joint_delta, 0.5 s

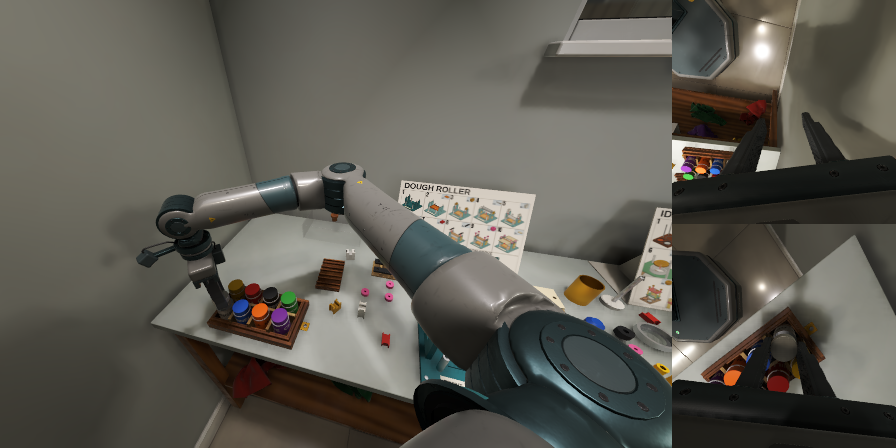R joints 89 18 -92 94 -91 88 -8, 604 -17 100, 0 0 -100, 100 -10 0, 40. L joints 72 82 -44 131 102 -99 20, 435 407 269, 23 -13 -96, 50 87 0, 58. Torso joints 669. Base. Head -36 36. Camera 126 -49 610, 65 -48 -59, -59 -81 0

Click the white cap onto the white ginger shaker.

R489501494498490492493490 B500500500 E501500
